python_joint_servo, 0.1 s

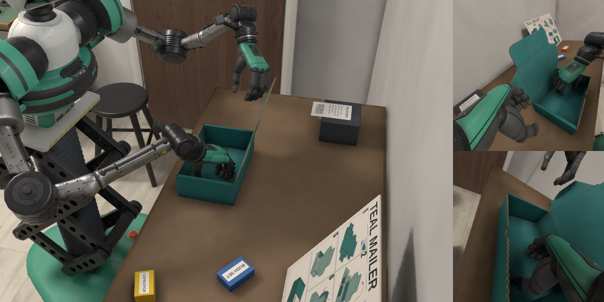R joints 60 39 -61 101 69 -61 -12, 502 -38 17, 0 0 -100, 45 89 0, 50, tips 17 13 124, 22 78 125, 4 78 125, -12 79 122, -27 82 109. L joints 45 37 -13 101 74 -90 7, 519 179 158, -22 -36 -91, -86 51 0, 40, tips 15 -20 124, 21 -74 125, 4 -74 126, -13 -75 122, -27 -77 109. Torso joints 227. Base. Camera 870 -901 861, -27 73 -63, 94 33 -2
right.servo_j([1.043, 0.675, -1.069, 1.759, 1.206, -1.062, -0.204])
right.gripper.move(0.050)
right.move_thumb(0.017, 0.013, 0.124)
right.move_index(0.022, 0.078, 0.125)
right.move_middle(0.004, 0.078, 0.125)
right.move_ring(-0.012, 0.079, 0.122)
right.move_little(-0.027, 0.082, 0.109)
left.servo_j([0.778, 0.653, -0.222, 1.769, 1.295, -1.566, 0.127])
left.gripper.move(0.040)
left.move_thumb(0.015, -0.020, 0.124)
left.move_index(0.021, -0.074, 0.125)
left.move_middle(0.004, -0.074, 0.126)
left.move_ring(-0.013, -0.075, 0.122)
left.move_little(-0.027, -0.077, 0.109)
torso.move(0.227)
base.move(0.000, 0.000, 0.000)

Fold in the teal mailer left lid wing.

right.servo_j([1.062, 0.638, -1.066, 1.658, 1.231, -1.062, -0.270])
right.gripper.move(0.051)
right.move_thumb(0.015, 0.014, 0.124)
right.move_index(0.021, 0.079, 0.126)
right.move_middle(0.004, 0.079, 0.125)
right.move_ring(-0.012, 0.080, 0.122)
right.move_little(-0.028, 0.081, 0.109)
left.servo_j([0.783, 0.650, -0.226, 1.760, 1.293, -1.566, 0.125])
left.move_middle(0.004, -0.074, 0.125)
